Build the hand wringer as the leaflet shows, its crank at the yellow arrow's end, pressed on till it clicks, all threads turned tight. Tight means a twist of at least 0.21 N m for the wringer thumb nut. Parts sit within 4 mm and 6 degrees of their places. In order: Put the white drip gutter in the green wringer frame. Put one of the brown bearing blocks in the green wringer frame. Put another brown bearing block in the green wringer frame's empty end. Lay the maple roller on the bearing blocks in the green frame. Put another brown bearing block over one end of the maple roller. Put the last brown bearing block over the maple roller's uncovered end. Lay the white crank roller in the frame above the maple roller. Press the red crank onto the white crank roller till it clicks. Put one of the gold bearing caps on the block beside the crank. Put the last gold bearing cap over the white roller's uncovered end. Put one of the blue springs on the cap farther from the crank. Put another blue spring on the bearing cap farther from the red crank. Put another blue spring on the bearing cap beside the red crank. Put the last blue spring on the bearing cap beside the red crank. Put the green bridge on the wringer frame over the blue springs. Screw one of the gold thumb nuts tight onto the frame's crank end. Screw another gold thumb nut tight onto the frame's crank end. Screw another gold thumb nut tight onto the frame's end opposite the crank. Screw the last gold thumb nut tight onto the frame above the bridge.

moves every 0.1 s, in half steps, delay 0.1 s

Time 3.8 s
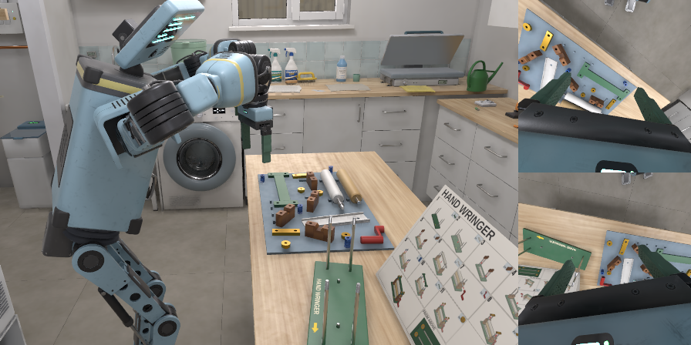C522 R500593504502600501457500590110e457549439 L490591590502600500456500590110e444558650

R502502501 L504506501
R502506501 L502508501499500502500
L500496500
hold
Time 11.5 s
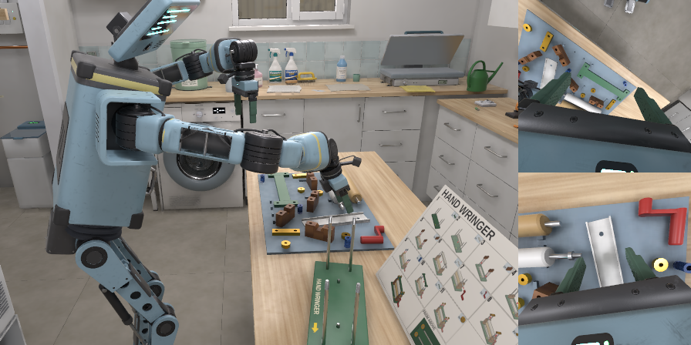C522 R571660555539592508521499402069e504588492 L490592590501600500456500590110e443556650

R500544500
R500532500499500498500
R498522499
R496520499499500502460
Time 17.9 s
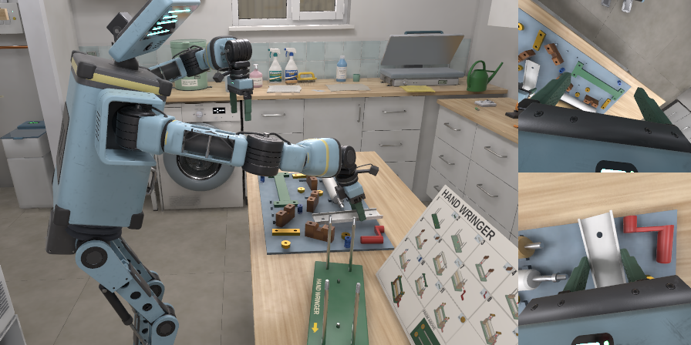C522 R581660547534594505517499401053e504591497 L484592599501600500456500590110e439554657

R461408439500474500500 L437500601e429486593
R449418422500468500500 L434500604e423502593
R444422416501466502500 L434500606e418512587
R443428414501464502500 L433502608e411516582
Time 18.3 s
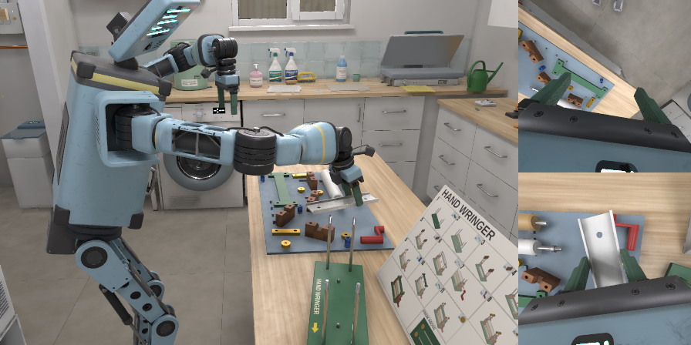C522 R572641533533594511536499407053e500582477 L471592621501600500456501590110e424552677

R443430414499462502500 L434500606
R446430411499462502500 L434500606
R447436405499460502500 L436500607501500502500
R454446396502456501500 L436500605
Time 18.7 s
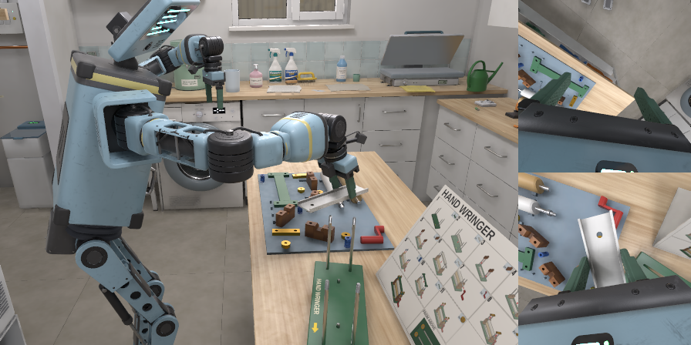C522 R560626514527594520560499420053e487576456 L457592644501600499456501590110e404556694

R462458388502454501500 L437500601e399516537
R473472381500452500500 L444500590
R479482378500452500500 L455498575
R486492378500452500500 L468500556
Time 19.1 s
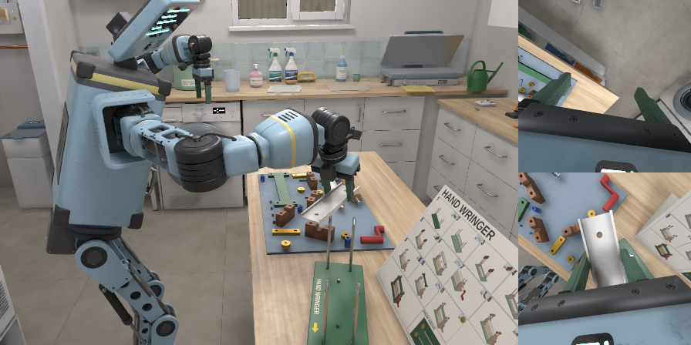C522 R553618490519594528584500445053e474575442 L444592664501600500456501590110e382561702

R490502379498452499500 L479500538
R492524392498456499500 L489500518
R495548414498464499500 L496500505
R496578445498478499500
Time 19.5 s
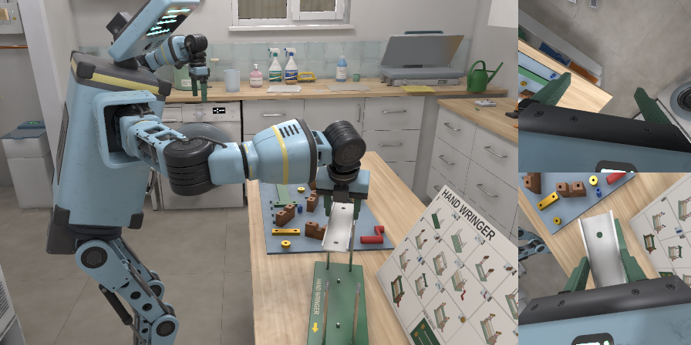C522 R551621466508594533597500476053e469575439 L440592671500600500456500590110e374563704

R501600475498490499500
R500616492
R501618496
R502606499
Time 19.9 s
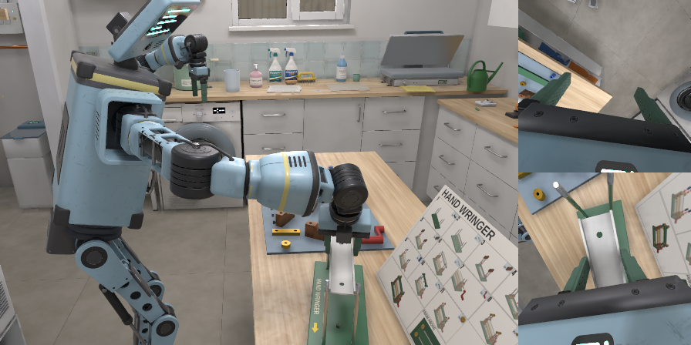C522 R550643460505594533599501483053e471578440 L440592671500600500456500590110e374563704

R501590498e519512515
R500566500
R502540501
R498524499
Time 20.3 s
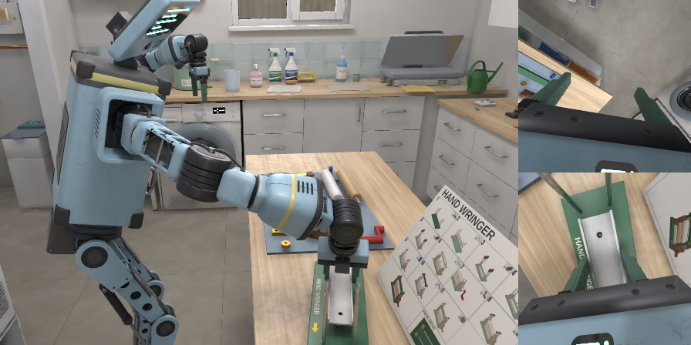C522 R550662460505594533599500483053e475582444 L440592671500600500456500590110e374563704

hold
hold
hold
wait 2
R499504502
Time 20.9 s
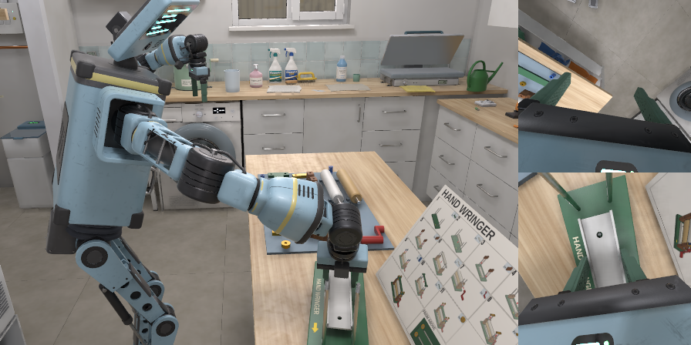C522 R550663460505594533599500483053e475582444 L440592671500600500456500590110e374563704

R499508502
R499512504
R499512502
R500512500
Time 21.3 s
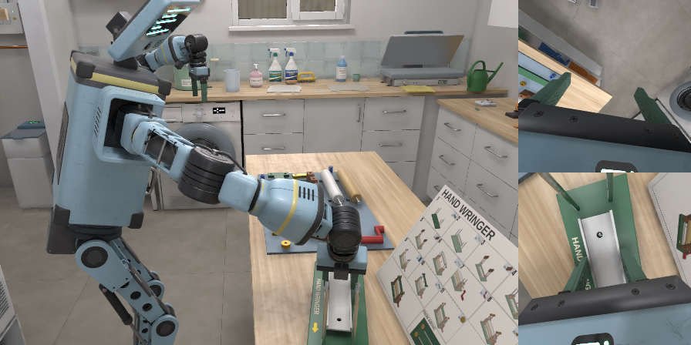C522 R550665461505594533599500483053e476583444 L440592671500600500456500590110e374563704

R500510500
R500510500
R500510500500502500500
R500512500
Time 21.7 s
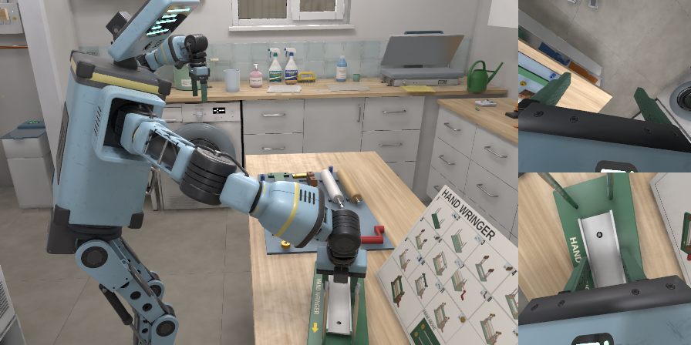C522 R550667461505594533599500483053e476584445 L440592671500600500456500590110e374563704

R500512500
R500508500
hold
hold
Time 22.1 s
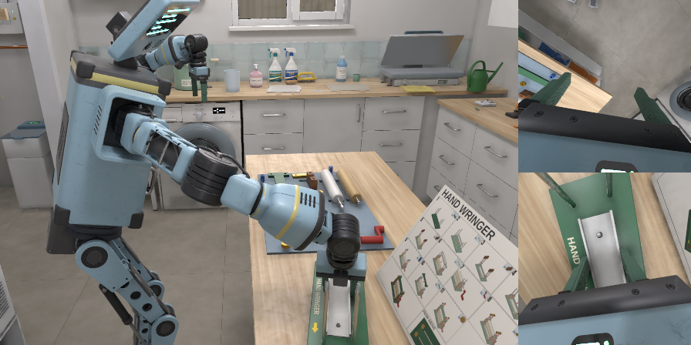C522 R550669461506594534598501482053e477584446 L440592671500600500456500590110e374563704

R500502500500500500513
hold
hold
hold
R500494500
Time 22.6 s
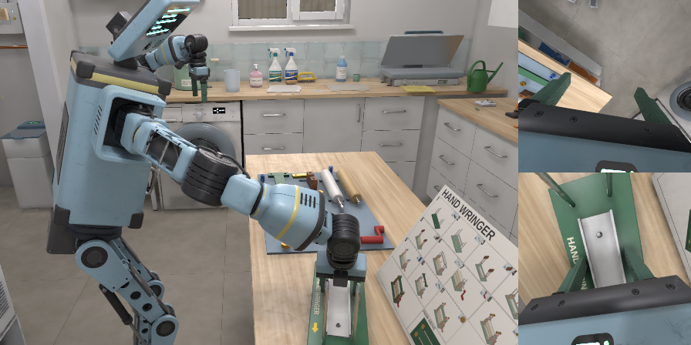C522 R550669461505594534598501482066e477585446 L440592671500600500456500590110e374563704

R500480500
R500460500
R500440500
R498424499
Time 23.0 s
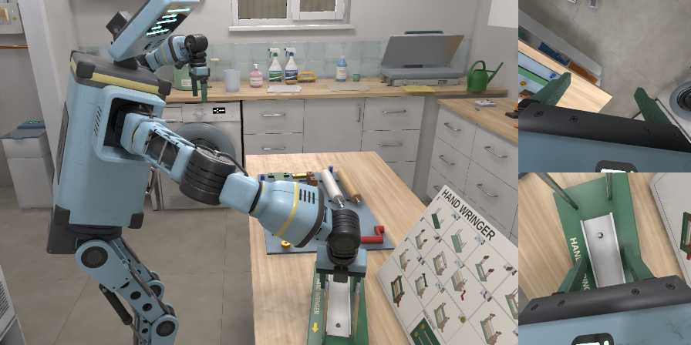C522 R550665461506594533598500482066e476583444 L440592671500600500456500590110e374563704

R498406501
R498394501501498502500
R500388500
R500390500
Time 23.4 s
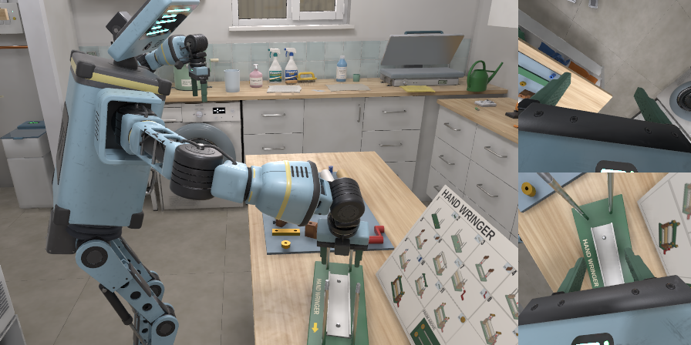C522 R550645461505594533598501483066e471578440 L440592671500600500456500590110e374563704

R499404502500500500500
R499422502
R500442500
R500464500
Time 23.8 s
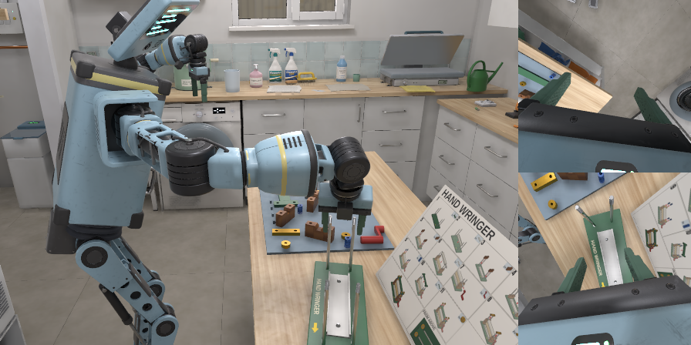C522 R550624461505594533598501483066e470575439 L440592671500600500456500590110e374563704

R500482500
hold
hold
hold
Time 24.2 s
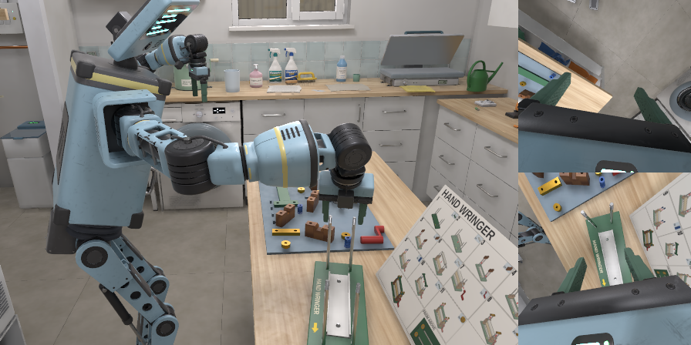C522 R550619461505594534598501483066e470575440 L440592671500600500456500590110e374563704

B503502500
B512507501
B523515501
B534522501
B543527502
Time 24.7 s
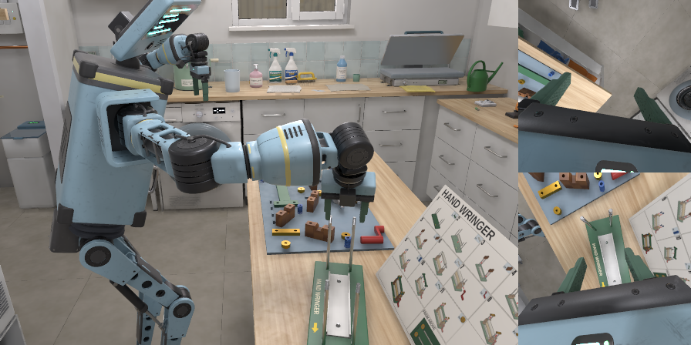C522 R553619465505594534598501483066e473575445 L442591675500600501456500590110e377563708

B549531502
B552533502
R500500500 B553533502
B550531502
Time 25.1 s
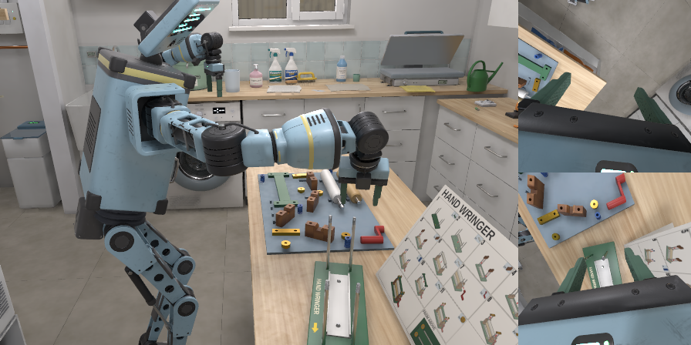C522 R566619487505594534599501483066e486575466 L455592697500600500455500589110e389563729

B544528502
B537524502
B528518502
B517511501
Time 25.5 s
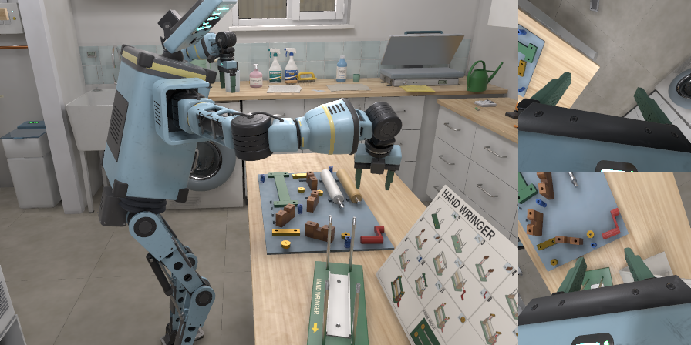C522 R579619509505594533599501484066e499575486 L467592718500600500455500589110e400563749

hold
hold
hold
hold
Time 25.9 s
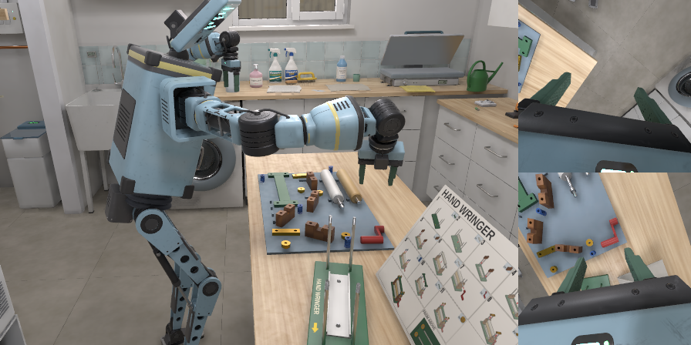C522 R582619513505594533599501484066e502575491 L469592722500600500455500589110e402563753

hold
hold
hold
hold
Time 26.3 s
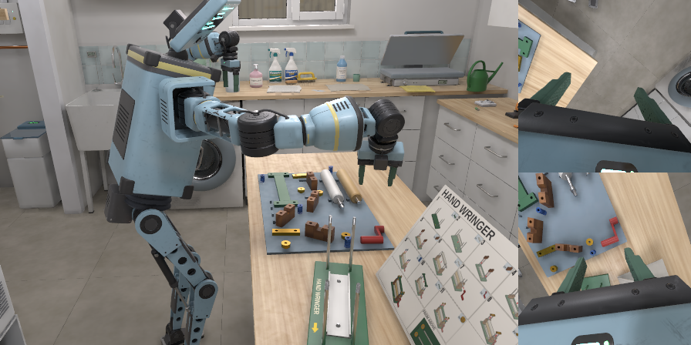C522 R582619513505594534599501484066e502575491 L469592722500600500455500589110e402563753

R494508515496502501500
R486516536489502503495
R476526556480502505500
R471534569473504507496
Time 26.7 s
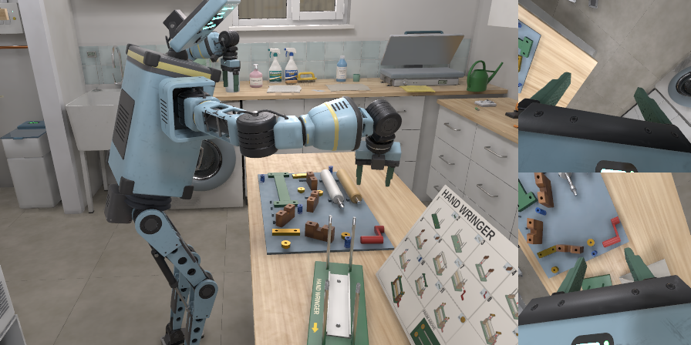C522 R580621516504595530599501483061e501575490 L469592722500600500455500589110e402563753

R465542584469506508500
R460546595466506509496
R458546600466506511500
R458546600464508511496
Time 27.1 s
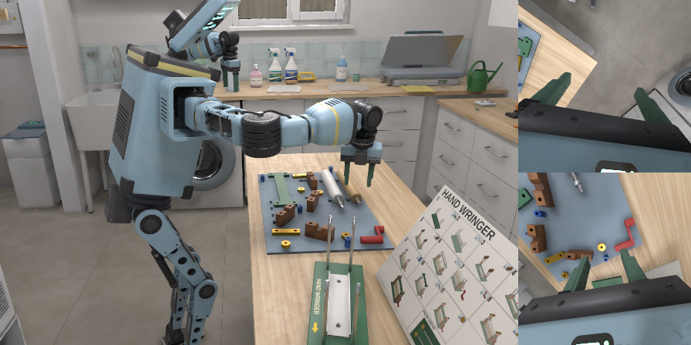C522 R573629534500600508598502479053e505576493 L469592722500600500455500589110e402563753

R457546598464508509500e564510563
R457546598464506509496e568512577
R458542600464506511500e572516592
R456544600464508511496
